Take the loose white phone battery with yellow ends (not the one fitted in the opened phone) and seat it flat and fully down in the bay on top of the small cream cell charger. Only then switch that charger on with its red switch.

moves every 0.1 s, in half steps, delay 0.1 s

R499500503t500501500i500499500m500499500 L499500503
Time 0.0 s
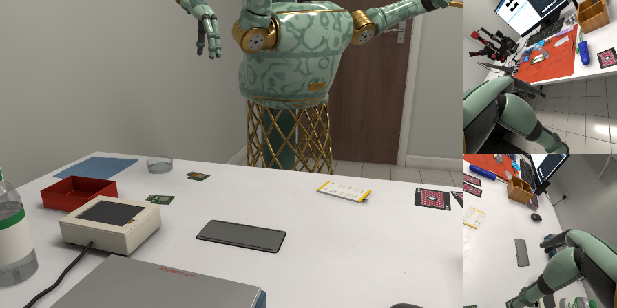C519 R487511446500600500540500408081t513490603i518589604m503590605e524454483 L654522473500600500460500591081t513510603i518411604m503411605e651487550

R499506498495502497500t500504501i500498501
R500514494488504495500t500516504i500490503m500494501
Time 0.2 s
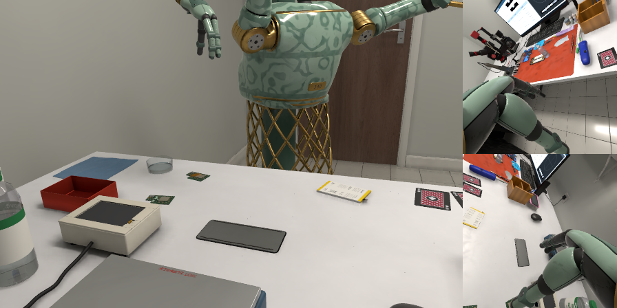C519 R487511446501600499540499408081t513491604i518588605m503589605e523454483 L654522473500600500460500592081t513510603i518411604m503411605e651487550

R503524489479506492500t500502501i500498501m500497500
R507534481472508490500 L496498501
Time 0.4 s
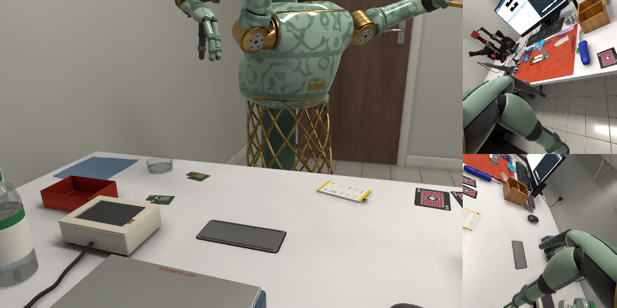C519 R488514444503600491537490408073t513499606i518583606m503586606e522454483 L654522473500600500460500592081t513510603i518411604m503411605e651487550

R510540478470512486500
R511546476472514484500e476510472
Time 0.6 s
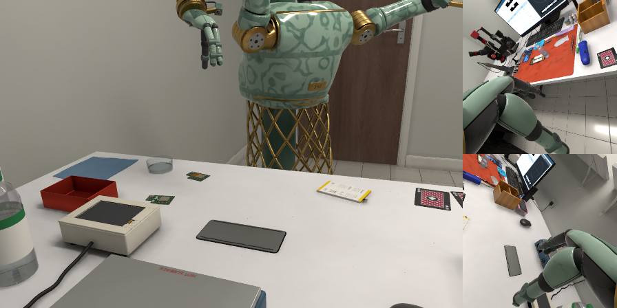C519 R490518441508598480533478408079t513494605i518585606m503586605e519453483 L654522473500600500460500592081t513510603i518411604m503411605e651486549

R512550471472516484500e474520458
R514554466472516486500e465524456
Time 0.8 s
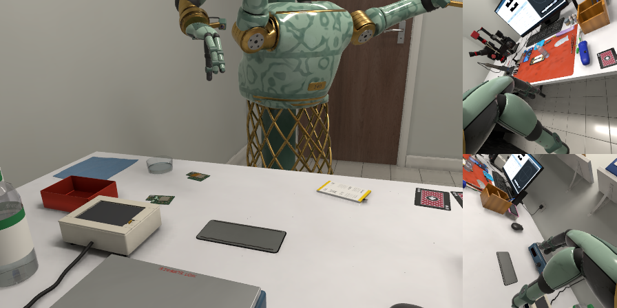C519 R491524438512594469526467409080t513493604i518586605m503586605e516455478 L654522473500600500460500592081t513510603i518411604m503411605e651486549

R517558461476518483500
R517560455477520480500e446536454
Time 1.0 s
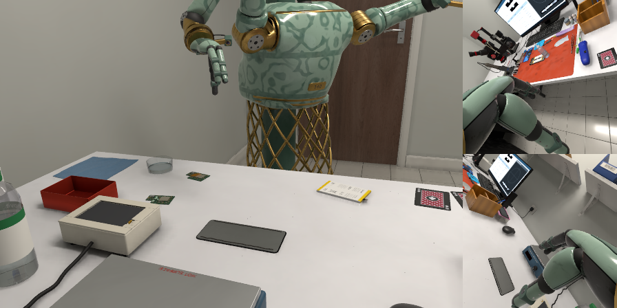C519 R494530433516590459517457411080t513493604i518586605m503586605e511459473 L654522473500600500460500592081t513510603i518411604m503411605e651486549

R529564453481524481500e458544452
R549566455490526480500
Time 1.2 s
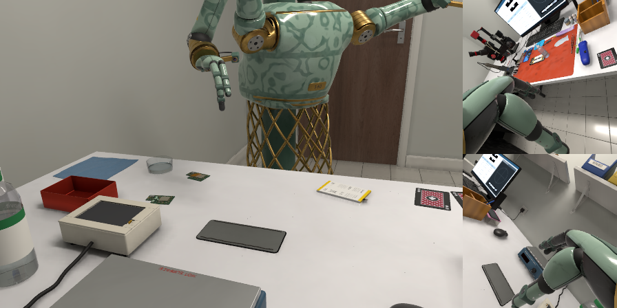C519 R497537427518585451506450414080t513493604i518586605m503586605e506463468 L653522473500600500460500592081t513510603i518411604m503411605e651487549

R564564465498528482500
R576560476505528482500
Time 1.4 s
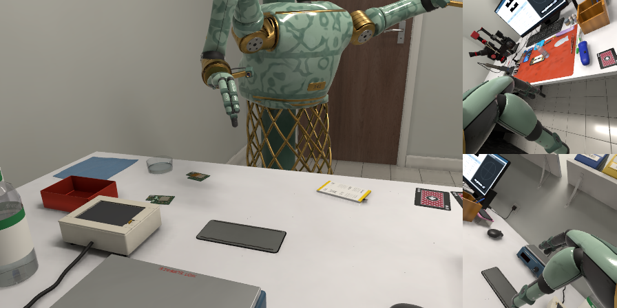C519 R504544423519584449493449414080t513493604i518586605m503586605e506469463 L653522473500600500460500592081t513510603i518411604m503411605e651487549

R582554489512528486500
R582546501518526490500
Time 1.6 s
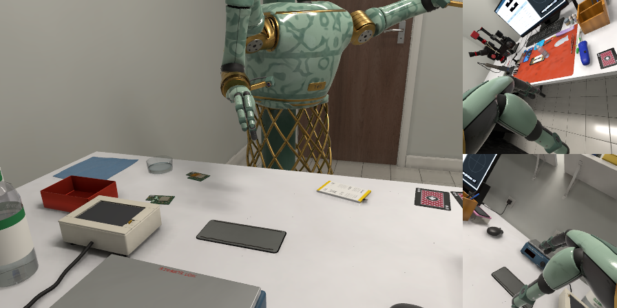C519 R513551421518585450481454413080t513493604i518586605m503586605e511472460 L653522473500600500460500592081t513510603i518411604m503411605e651487549

R578540507523526493500
R573536506525526494500
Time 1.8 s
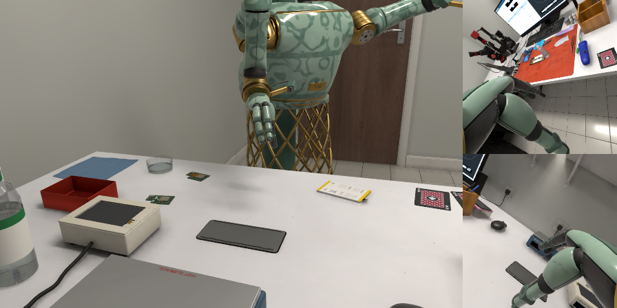C519 R522555422515589456471461412080t513493604i518586605m503586605e518473460 L654522473500600500460500592081t513510603i518411604m503411605e651487550

R568534504526524496500
R564532505527522500500
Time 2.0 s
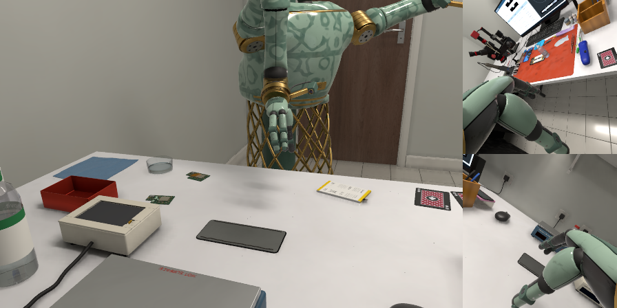C519 R529559423513592464463471412080t513493604i518586605m503586605e526473462 L654522473500600500460500592081t513510603i518411604m503411605e651487550

R561530506528522502500
R559530509528524502500
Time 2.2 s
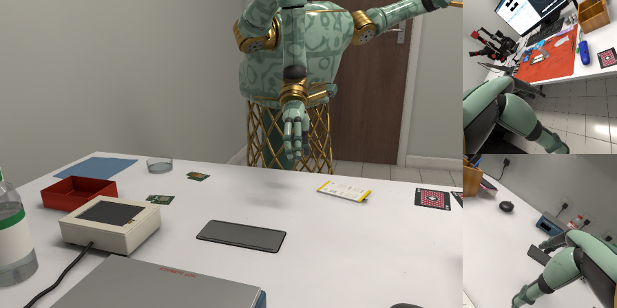C519 R537563424509596473456479413080t513493604i518586605m503586605e533474464 L654522473500600500460500592081t513510603i518411604m503411605e651487550

R557532509526524504500
R556532512526522504500e542528508
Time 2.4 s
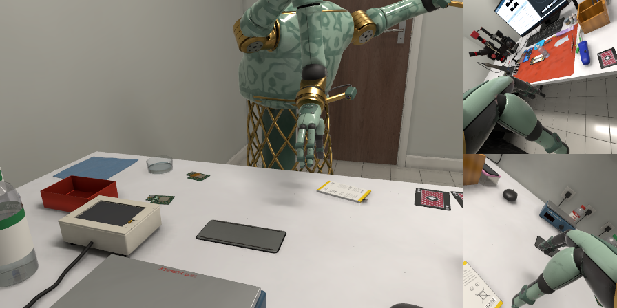C519 R543566425505598482448487415080t513493604i518586605m503586605e540476467 L654522473500600500460500592081t513510603i518411604m503411605e651487550

R550530513526520504500
R542528512525518505500
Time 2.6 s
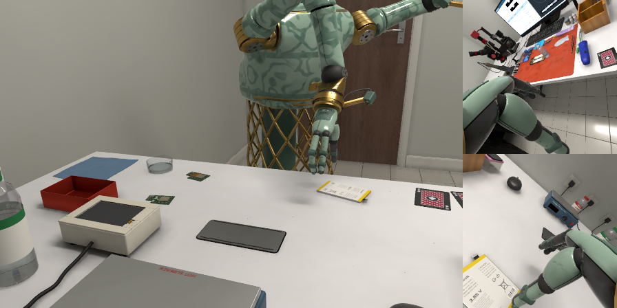C519 R550570426502600492442494419080t513493604i518586605m503586605e542479466 L654522473500600500460500592081t513510603i518411604m503411605e651486550

R536526514518514503500
R530524516
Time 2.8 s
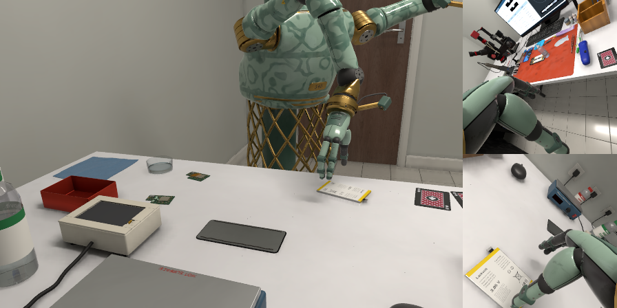C519 R554573428500600499437499422080t513493604i518586605m503586605e543483465 L654522473500600500460500592081t513510603i518411604m503411605e651486550

R521516512503502501500
hold
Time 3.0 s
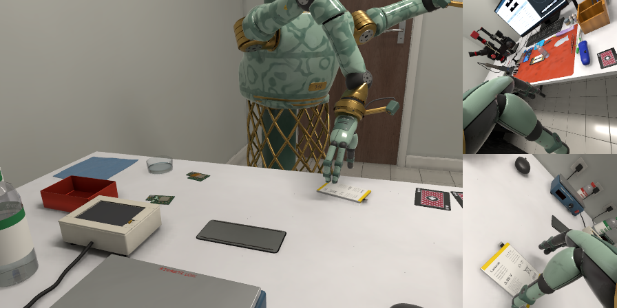C519 R557575429500600500437500423080t513493604i518586605m503586605e545485465 L654522473500600500460500592081t513510603i518411604m503411605e651486550

hold
hold
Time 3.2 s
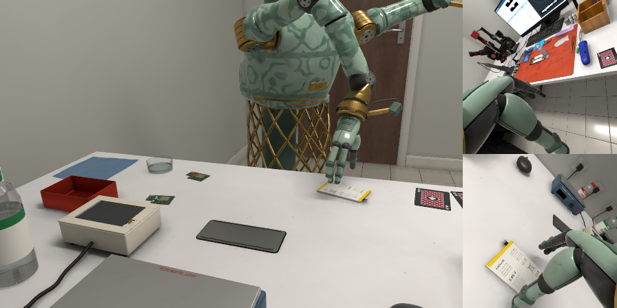C519 R557575429500600500437500423080t513493604i518586605m503586605e545485465 L654522473500600500460500592081t513510603i518411604m503411605e651486550

L496500501
hold
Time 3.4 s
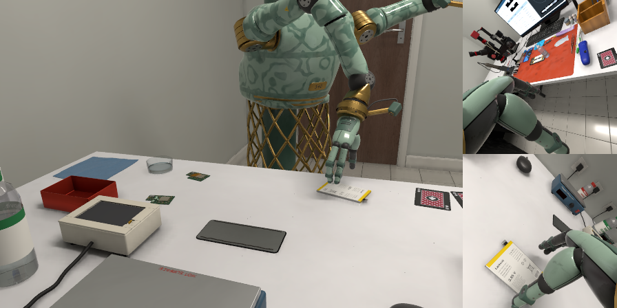C519 R557575429500600500437500423080t513493604i518586605m503586605e545485465 L654522473500600500460500592081t513510603i518411604m503411605e651486550

hold
R494500502
hold
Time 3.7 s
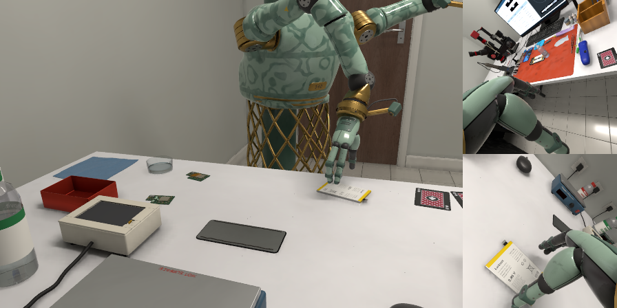C519 R557575429500600500437500423080t513493604i518586605m503586605e545485465 L654522473500600500460500592081t513510603i518411604m503411605e651486550

hold
R496502501
R497514499
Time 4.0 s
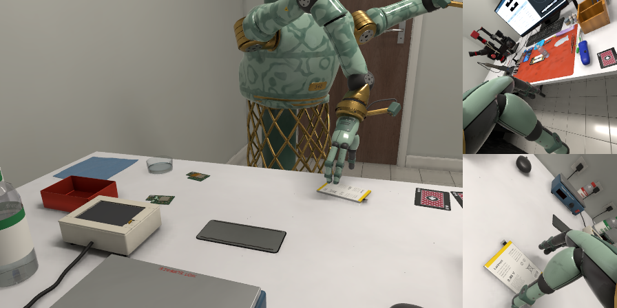C519 R557575429500600500437500423080t513493604i518586605m503586605e545485465 L654522473500600500460500592081t513510603i518411604m503411605e651486550

R499528496
R501532496e498536486
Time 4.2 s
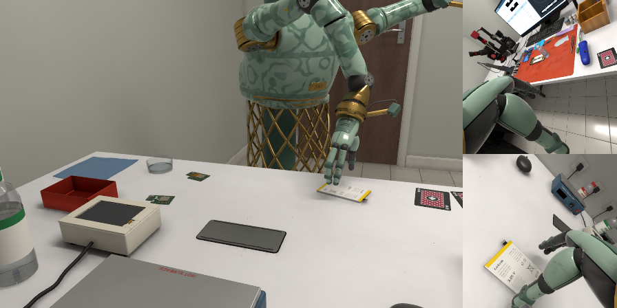C519 R557577429500600500437500423080t513493604i518586605m503586605e545488464 L654522473500600500460500592081t513510603i518411604m503411605e651486550

R499528496497500499500e496534487
R497520499
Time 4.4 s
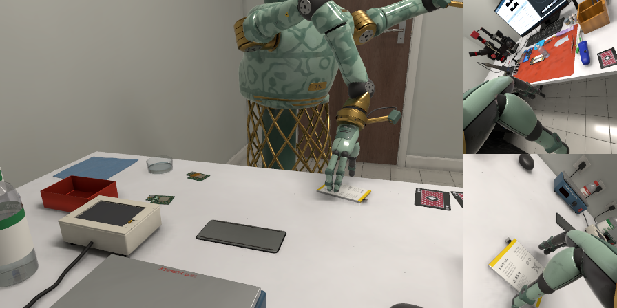C519 R557581428500600500437500423080t513493604i518586605m503586605e545492463 L654522473500600500460500592081t513510603i518411604m503411605e651487550

R498514501
R499510503
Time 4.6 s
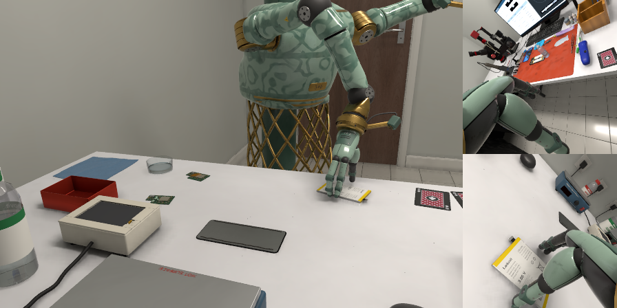C519 R557583428500600499437499423080t513493604i518586605m503586605e545493462 L654522473500600500460500592081t513510603i518411604m503411605e651487550

R496508501
R496504501
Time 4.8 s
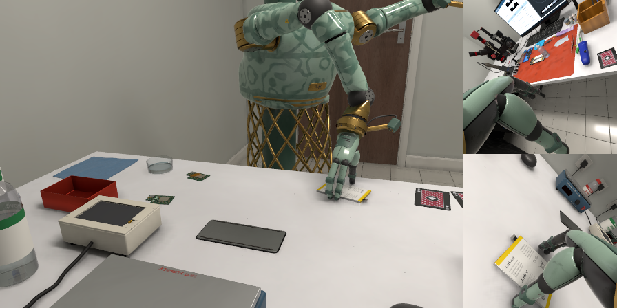C519 R557584428500600499437499423080t513493604i518586605m503586605e545494462 L654522473500600500460500592081t513510603i518411604m503411605e651487550

hold
hold
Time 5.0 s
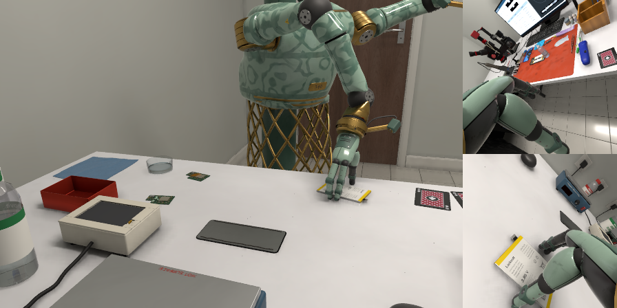C519 R557584428500600499437499423080t513493604i518586605m503586605e545494462 L654522473500600500460500592081t513510603i518411604m503411605e651487550

R496500501t500504500i500498500m500495500
R496498501t500512500i500490500m500488500
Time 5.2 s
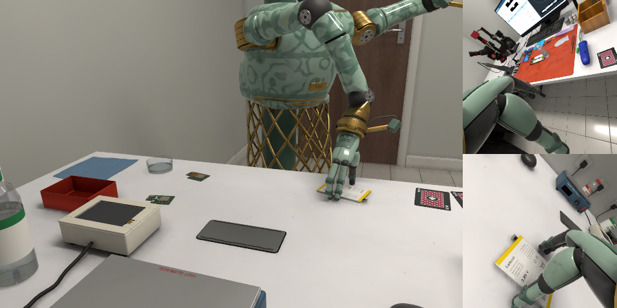C519 R557584428500600499437499423080t513493604i518585605m503586605e545494462 L654522473500600500460500592081t513510603i518411604m503411605e651486549

R499496503t500512500i500490500m500488500
R499494503t500510499i500490499m500488500
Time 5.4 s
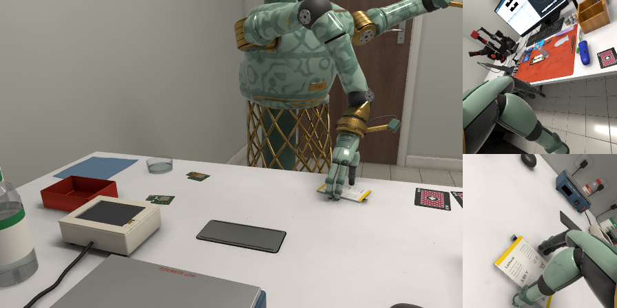C519 R557583428500600499437499423066t513500605i518579606m503578605e545494462 L654522473500600500460500592081t513510603i518411604m503411605e651487549

Rt500511499i500490499m500488500
R497498503t500503500i500501500m500499500
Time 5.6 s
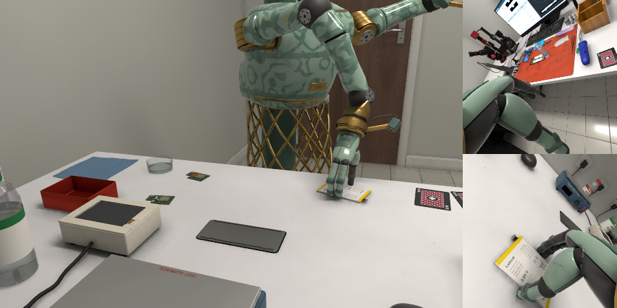C519 R557583428500600499437499423056t513505604i518573605m503573605e545493462 L654522473500600500460500592081t513510603i518411604m503411605e651487550

Rt500510500i500496500m500497500
Rt500509500i500497500
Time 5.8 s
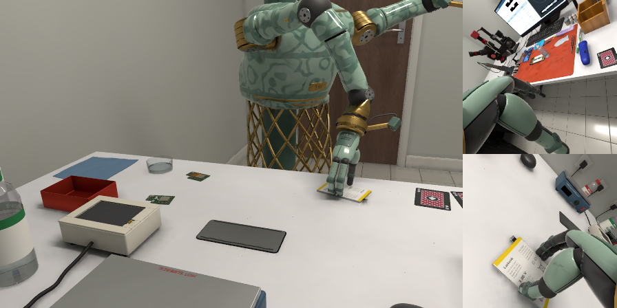C519 R557583428500600499437499423051t513508604i518572605m503571605e545493462 L654522473500600500460500592081t513510603i518411604m503411605e651487550

Rt500511500i500493500m500495500
Rt501512499i500495500
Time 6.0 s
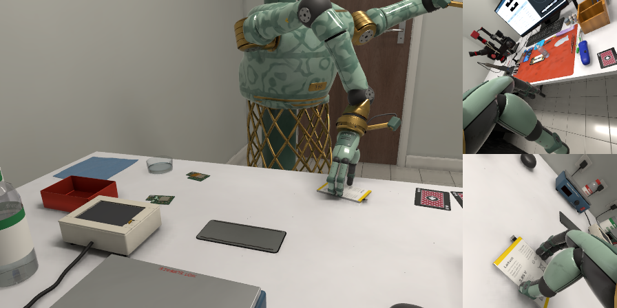C519 R557583428500600499437499422048t513510605i518569605m503571605e545493462 L654522473500600500460500592081t513510603i518411604m503411605e651487550

Rt501513499i500494500m500494499
Rt501514498
Rt501515498i500493499m500494499
hold
Rt501517497i500491499m500493499
hold
R496500501
R494490500
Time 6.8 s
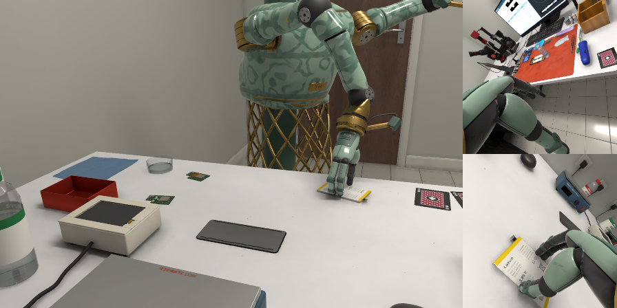C519 R557583428500600499437499423048t513510604i518569605m503571605e545493462 L654522473500600500460500592081t513510603i518411604m503411605e651487549

R491474499
R480442498
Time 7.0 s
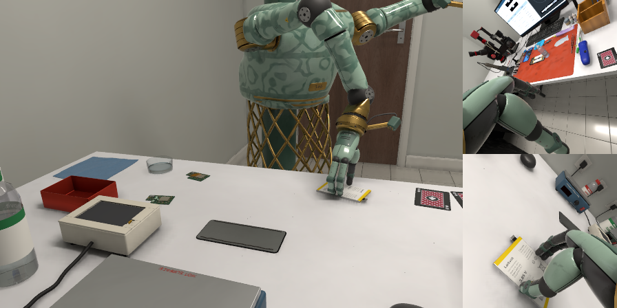C519 R557581427500600499437499422048t512510604i518569605m504571606e544490462 L654522473500600500460500592081t513510603i518411604m503411605e651487550

R467416494500498500500
R444418488500496500500
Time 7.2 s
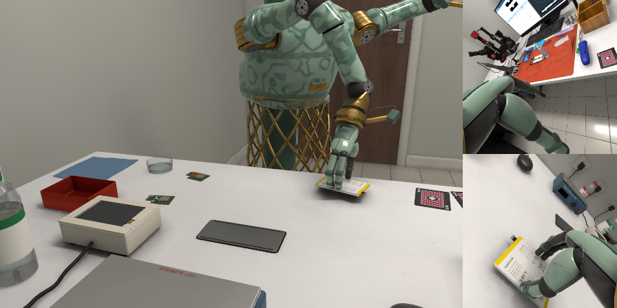C519 R554573427500600499437499422048t512510604i518569605m504571606e540482463 L654522473500600500460500592081t513510603i518411604m503411605e651487550

R424434480499492503500
R410460474499490503500
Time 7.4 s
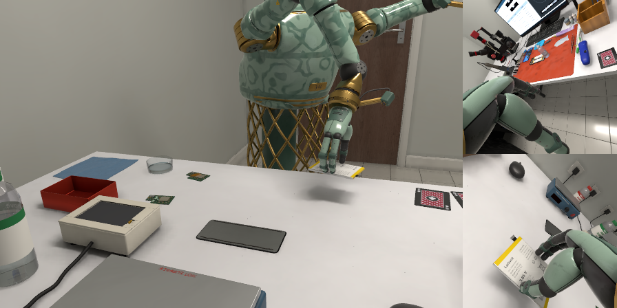C519 R548565425500600499439499421048t512510604i518569605m504571606e533475464 L654522473500600500460500592081t513510603i518411604m503411605e651487550

R401482471499492503500
R397494472497492503500e451488492
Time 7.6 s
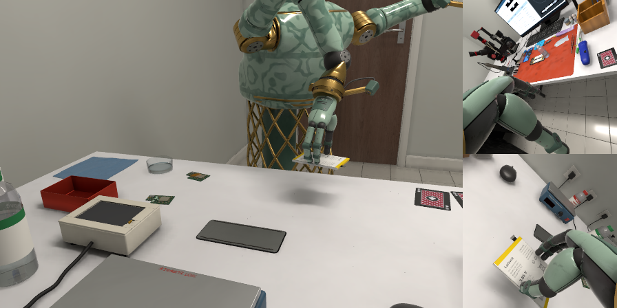C519 R538561422500600498442499419048t512510604i518569605m504571606e526472463 L654522473500600500460500592081t513510603i518411604m503411605e651487550

R397500472496492501500
R397500474496492501500
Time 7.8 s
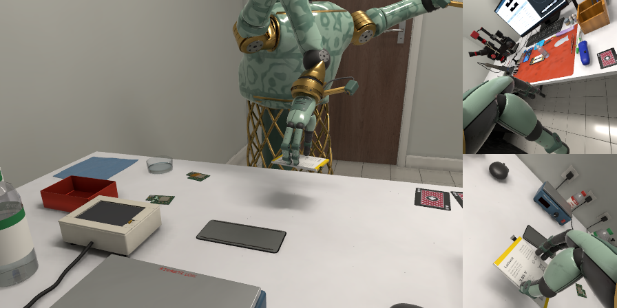C519 R527561418499600497445497417048t512510604i518569605m504571606e520471462 L654522473500600500460500592081t513510603i518411604m503411605e651487550

R397500474497492503500
R397502472497492503500
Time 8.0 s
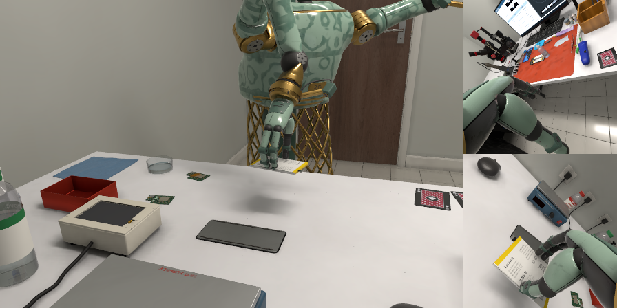C519 R516561415499600496447496415048t512510604i518569605m504571606e512471461 L654522473500600500460500592081t513510603i518411604m503411605e651487550

R397500472497492503500
R395500472499492503500
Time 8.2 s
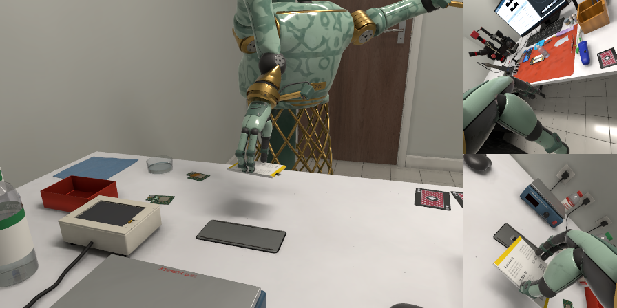C519 R504561411499600496450495414048t512510604i518569605m504571606e504472461 L654522473500600500460500592081t513510603i518411604m503411605e651487550

R397500472499492503500
R399500473497492503500
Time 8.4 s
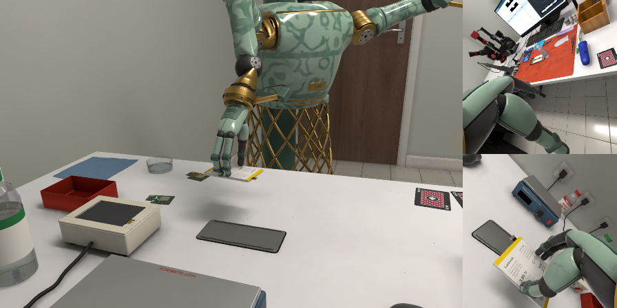C519 R493561408498600496453495412048t512510604i518569605m504571606e497474462 L653522473500600500460500592081t513510603i518411604m503411605e651487550

R399500473496492501500
R399498473496492501500
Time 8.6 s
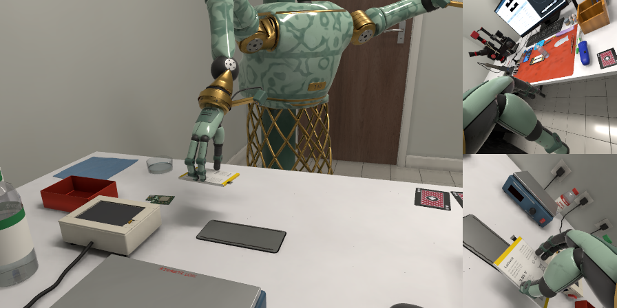C519 R482562405498600495456494410048t512510604i518569605m504571606e491476462 L653522473500600500460500592081t513510603i518411604m503411605e651487550

R399498471497492503500
R399500471497492503500
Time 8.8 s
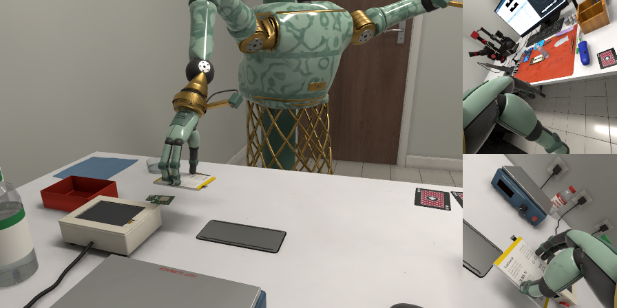C519 R470562401498600494459493409048t512510604i518569605m504571606e487480462 L653522473500600500460500592081t513510603i518411604m503411605e651487550

R403502472496492501500
R410508474496494501500
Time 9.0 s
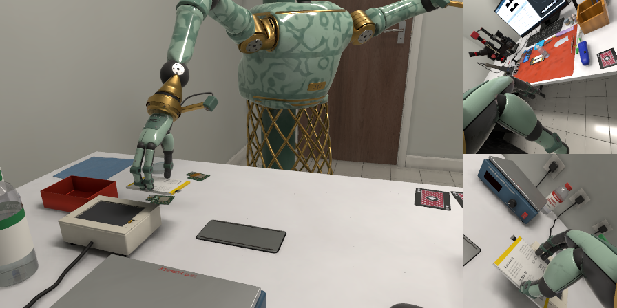C519 R459562398498600493462493408048t512510604i518569605m504571606e483487462 L653522473500600500460500592081t513510603i518411604m503411605e651487550

R424516478
R447520483
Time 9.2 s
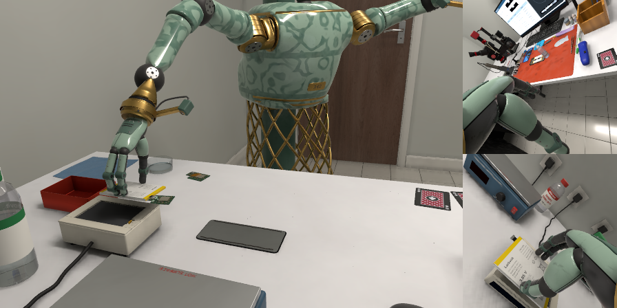C519 R449563395498600493464492407048t512510604i518569605m504571606e481496460 L653522473500600500460500592081t513510603i518411604m503411605e651487550

R468520491496500501500
R487512498
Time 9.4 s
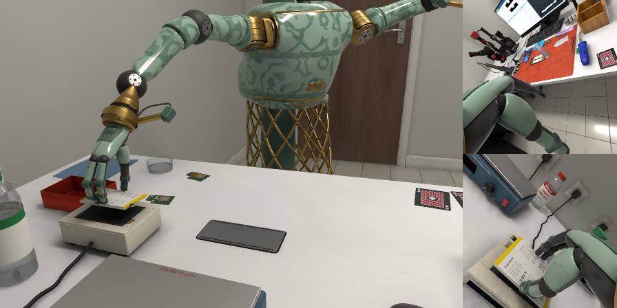C519 R444566393497600492464492407048t512510604i518569605m504571606e480504460 L653522473500600500460500592081t513510603i518411604m503411605e651487550

R499502503498500501500
hold
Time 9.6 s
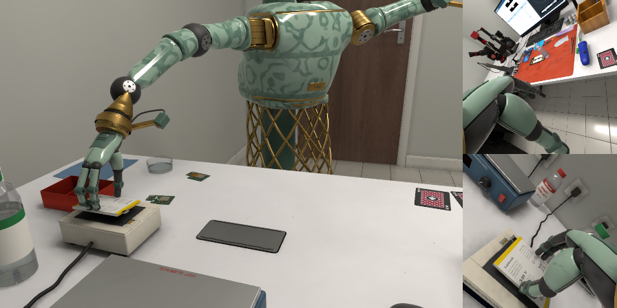C519 R442567393497600491464491407048t512510604i518569605m504571606e480506460 L653522473500600500460500592081t513510603i518411604m503411605e651487550

hold
hold
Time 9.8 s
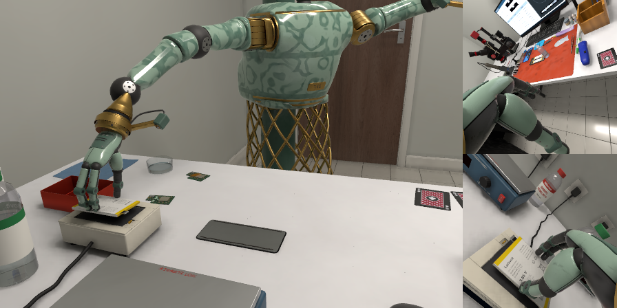C519 R442567393497600491464491407048t512510604i518569605m504571606e480506460 L653522473500600500460500592081t513510603i518411604m503411605e651487550

hold
R508504506502500499500
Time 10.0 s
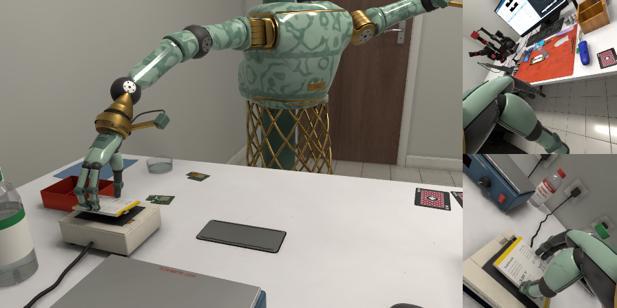C519 R442567393497600491464491407048t512510604i518569605m504571606e480506460 L653522473500600500460500592081t513510603i518411604m503411605e651487550

R513512507504498499500
R510512505
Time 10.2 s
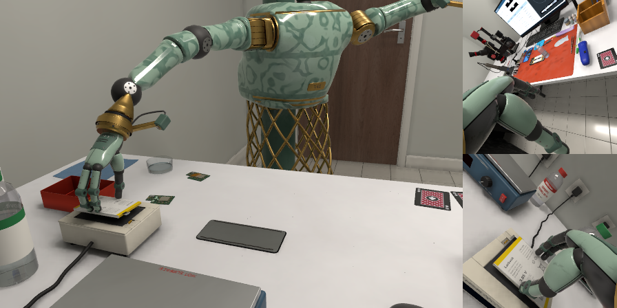C519 R443569393497600493465492407048t512510604i518569605m504571606e480507460 L653522473500600500460500592081t513510603i518411604m503411605e651487550

R506508505
R502504506
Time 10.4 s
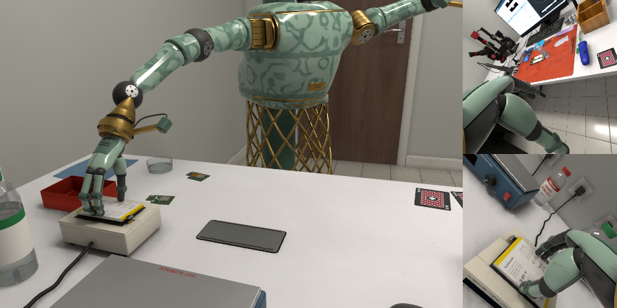C519 R444570393498600493465493407048t512510604i518569605m504571606e480508460 L653522473500600500460500592081t513510603i518411604m503411605e651487550

hold
hold
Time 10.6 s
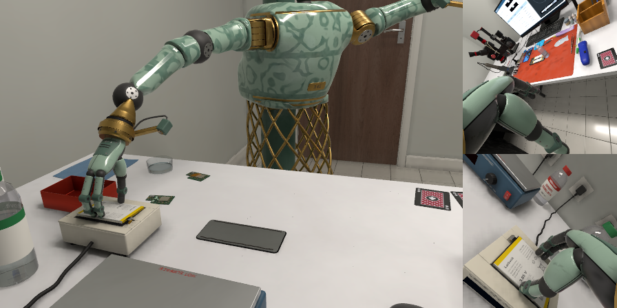C519 R444570393498600493465493407048t512510604i518569605m504571606e480509460 L653522473500600500460500592081t513510603i518411604m503411605e651487550

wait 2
Rt501517498
Rt501510500i500497500m500497499
R504496505t500496501i500507501m500506500
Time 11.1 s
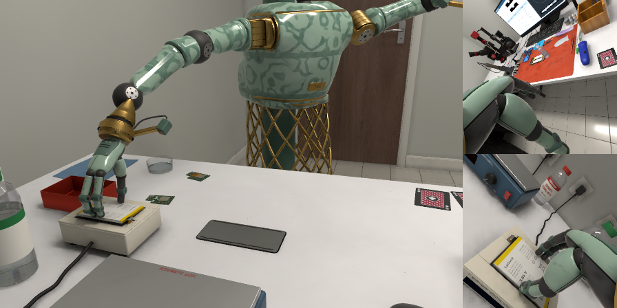C519 R444570393498600493465493407048t512510605i518569605m504571606e480509460 L653522473500600500460500592081t513510603i518411604m503411605e651487550

Rt500486500i500512500m500512500
Rt500483500i500514500m500512500
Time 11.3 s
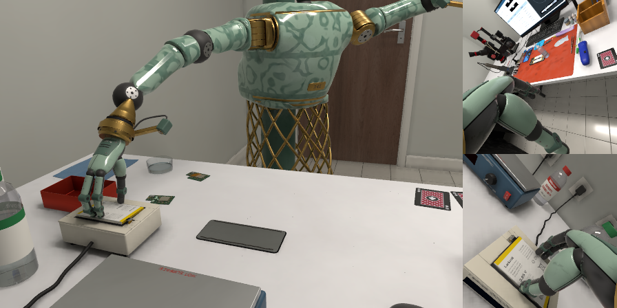C519 R444570393498600493465493407057t512507605i518575606m504576606e480508460 L653522473500600500460500592081t513510603i518411604m503411605e651487550

Rt500488499i500508499
Rm500502499
